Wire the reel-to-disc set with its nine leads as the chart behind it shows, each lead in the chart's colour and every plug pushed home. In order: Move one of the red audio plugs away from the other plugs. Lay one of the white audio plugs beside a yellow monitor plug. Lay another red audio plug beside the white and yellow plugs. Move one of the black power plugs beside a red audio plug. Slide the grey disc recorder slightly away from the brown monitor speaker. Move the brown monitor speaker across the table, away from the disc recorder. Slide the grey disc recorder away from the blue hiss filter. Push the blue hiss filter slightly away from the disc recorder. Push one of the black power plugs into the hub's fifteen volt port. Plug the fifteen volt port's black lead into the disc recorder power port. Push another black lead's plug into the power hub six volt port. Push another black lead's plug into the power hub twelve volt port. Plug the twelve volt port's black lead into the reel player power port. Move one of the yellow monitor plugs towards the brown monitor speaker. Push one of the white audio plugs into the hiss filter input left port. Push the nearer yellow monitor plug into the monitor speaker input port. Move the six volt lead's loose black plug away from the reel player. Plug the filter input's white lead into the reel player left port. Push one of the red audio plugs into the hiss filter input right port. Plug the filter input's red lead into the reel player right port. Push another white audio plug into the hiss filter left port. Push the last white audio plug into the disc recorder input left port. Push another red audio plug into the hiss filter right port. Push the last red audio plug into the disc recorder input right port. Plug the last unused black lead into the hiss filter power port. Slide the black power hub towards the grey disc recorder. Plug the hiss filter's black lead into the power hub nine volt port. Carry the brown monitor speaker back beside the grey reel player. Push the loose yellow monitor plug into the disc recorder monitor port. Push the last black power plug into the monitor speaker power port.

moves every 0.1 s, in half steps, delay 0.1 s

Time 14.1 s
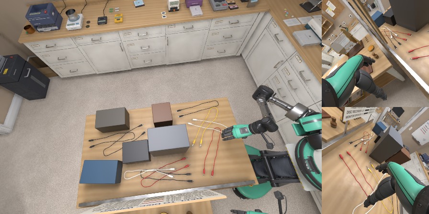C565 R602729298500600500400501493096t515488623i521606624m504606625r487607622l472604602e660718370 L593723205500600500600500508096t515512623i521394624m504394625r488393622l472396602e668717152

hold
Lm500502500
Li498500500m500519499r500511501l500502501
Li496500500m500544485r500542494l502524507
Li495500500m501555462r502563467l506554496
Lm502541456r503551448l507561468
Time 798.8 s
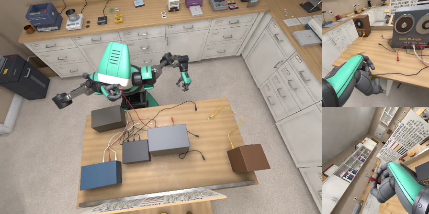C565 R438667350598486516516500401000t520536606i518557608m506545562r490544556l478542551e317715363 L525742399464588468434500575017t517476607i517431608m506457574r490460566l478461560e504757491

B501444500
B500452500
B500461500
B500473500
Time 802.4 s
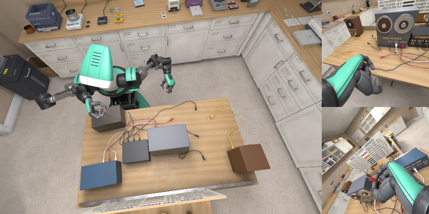C565 R413690327596524485484506402000t518536606i519557608m506545563r490544556l478542551e292710359 L498742396464588468434500575017t517476607i517431608m506457574r490460566l478461560e473757488

R489552459510526524500e520484500
R483552462511528521500m500500499e519482503
R479552463512528519500t501513493i503487492r500500499e520486500
R478554464512528519500t501515491i503485490e521490497
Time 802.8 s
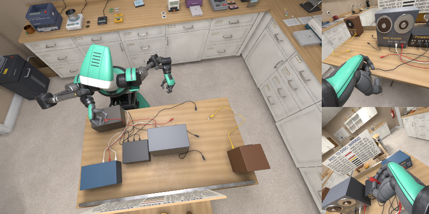C565 R410702318587540470464509407000t518536606i518557608m506545562r490544556l478542551e297706359 L498742396464588468434500575017t517476607i517431608m506457574r490460566l478461560e473757487

R478554464512528519500t502518489i504483488e523490497
R479554461514528518500t502520487i505481486
R479552461516526517500t502522485i504479484m500500501
R478554464518526516500t501519488i504482487m500501500
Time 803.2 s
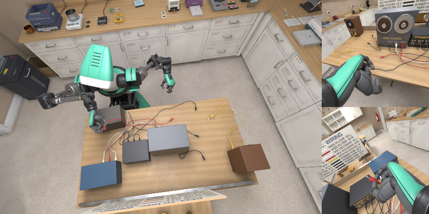C565 R405714309573554459445512417000t518536606i518557608m506545562r490544555l478542551e301705358 L498742396464588468434500575017t517476607i517431608m506457574r490460566l478461560e473757487

R476554465517526514500t501515491i503485490m500501499l500500499
R471556465517528514500t500511494i502488493
R468558466519528514500t501511494e520502491
R460560468520526511500m500499501l500500501e516506491
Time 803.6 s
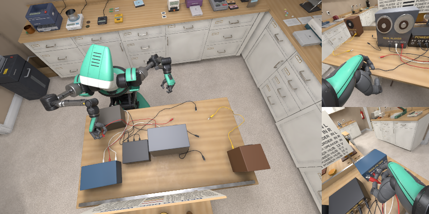C565 R398726301559567454429515431001t518536606i521557609m506546561r490544555l478542550e306706355 L498742396464588468434500575017t517476607i517431608m506457574r490460566l478461560e473757487

R457560471520526511500t501513492i500487491r500500501e507512490
R452564471522526510500t501512493i499488492e506516489
R454562470521524508500t502513492i500487491
R454562470520524506500t502512493i499488492
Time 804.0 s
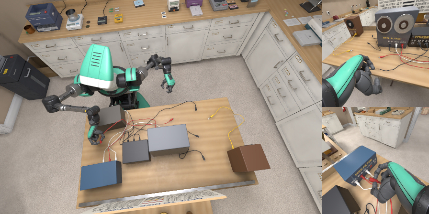C565 R389739295545577456417519448000t517535607i524556608m506545562r490544556l477542551e308708353 L498742396464588468434500575017t517476607i517431608m506457574r490460566l478461560e473757488

R454564470522526506500i497489493
R456566469521524504500
R460570469518522501500t502513493e503528486
R465574470516520497500t501512493e501528487
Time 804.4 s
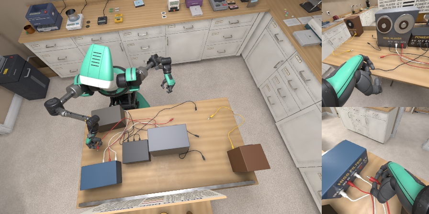C565 R379753289535585461409522466000t518535606i518556608m506545562r490544556l477542551e309713350 L498742396464588468434500575017t517476607i517431608m506457574r490460566l478461560e473757488

R471578469513520494500e501530487
R479570468510516493500e503532486
R485560465507512495500
R493538468505508498500
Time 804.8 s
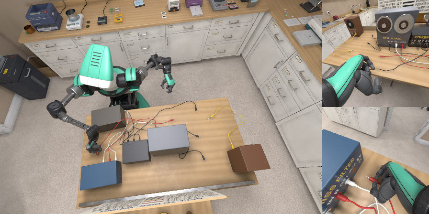C565 R374769282533587464406528481000t518535606i519556608m506545562r490544556l477542551e309720347 L498742396464588468434500575017t517476607i517431608m506457574r490460566l478461560e473757488

R498516477t501512494
R501504488
hold
hold
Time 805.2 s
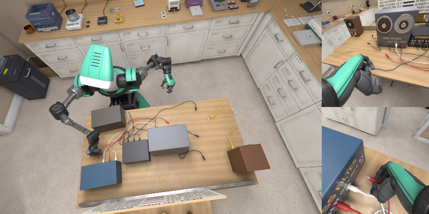C565 R373772278533588465406529484000t518535606i519556608m506545562r490544556l477542551e311723346 L498742396464588468434500575017t517476607i517431608m506457574r490460566l478461560e473757487

R500500500
hold
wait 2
L490500487500502500500t500498500i500502500e515508489
L480500469497506499500t500498499i501505498m500500499l501499499e532518473
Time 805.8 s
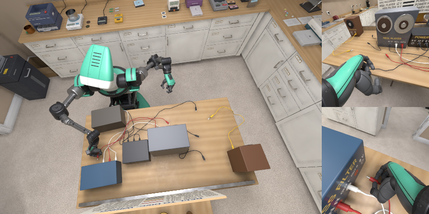C565 R373773278533588465406529484000t518535606i519556608m506545562r490544556l477542551e311723346 L498742396464588468434500575017t517476607i517431608m506457574r490460566l478461560e473757487

L464500444495510498500t500501500i500501500m500500501l501500500e552526453
L452500425495512498500t500499499i501503499m500499500e555512452
R500498500 L442498416495514498500t500499500i500499501m500500501e550484459
L438498414495514498500t500499500e550474459
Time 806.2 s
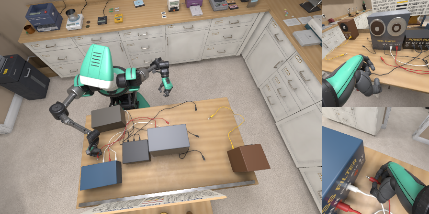C565 R373773278533588465406529484000t518535606i519556608m506545562r490544556l477542551e311723346 L491742385463587468439503579015t517475606i518433607m506457574r490460566l479461559e482761480

L436496414493514499500e548466455
L434496415493516499500e546460456
L434498415494516501500
L434496413491516500500
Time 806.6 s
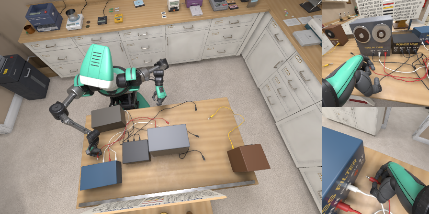C565 R373773278533588465406529484000t518535606i519556608m506545562r490544556l477542551e311723346 L478742367460587469448506585014t517473606i518433608m506457575r490460566l479461560e493753470

L434496415491514500500
L434496415491514500500
L436494414492514501500
L436496414492516501500
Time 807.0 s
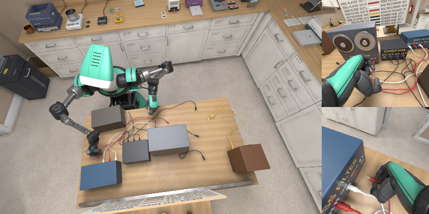C565 R373772278533588465406529484000t518535606i519556608m506545562r490544556l477542551e311723346 L464741348458585470458511590014t517473606i518433608m506457575r490460566l479461560e502745454

L436496414492516501500
L435494413491514500500
L435494413492514501500
L435494413492514501500
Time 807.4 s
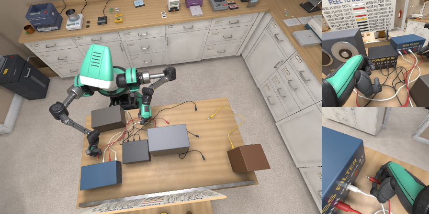C565 R373772278533588465406529484000t518535606i519556608m506545562r490544556l477542551e311723346 L451740330454584471469515594014t517473606i518433608m506457575r490460566l479461560e508741432

L436494414492514501500
L436494414492514501500e483494401
L437494412492514501500e476494406
L437494412492514501500e468494407
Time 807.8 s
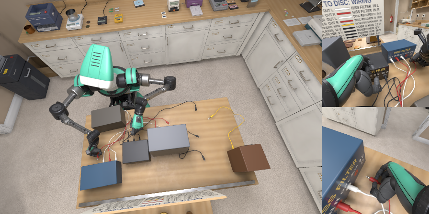C565 R373773278533588465406529484000t518535606i519556608m506545562r490544556l477542551e311723346 L435739310450582473480519596014t517473606i518433608m506457575r490460566l479461560e504740404

L437496412492514501500e464498413
L437494412490516502500e456498414
L437494412493516503500e450500417
L437494412493514503500e442500418
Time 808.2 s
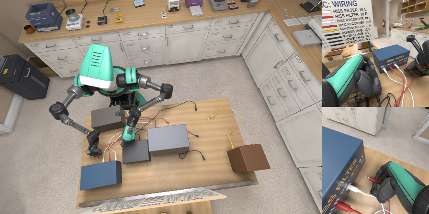C565 R373772278533588465406529484000t518535606i519556608m506545562r490544556l477542551e311723346 L421738291446581475492524597014t517473606i518433608m506457575r490460566l479461560e495739385

L440496408493514503500e438500424
L447496405491514504500
L460498399491514504500
L469496395491514504500
